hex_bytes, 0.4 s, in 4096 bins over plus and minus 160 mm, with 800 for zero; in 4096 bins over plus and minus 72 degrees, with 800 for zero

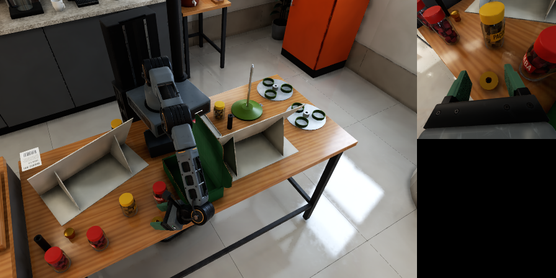R -182 1009 552, -87 46 17, 19 0 98, 66. Base. Camera 1864, 0 73 69, 100 0 0

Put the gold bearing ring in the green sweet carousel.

7157FA91A7F07F48034D2800800800
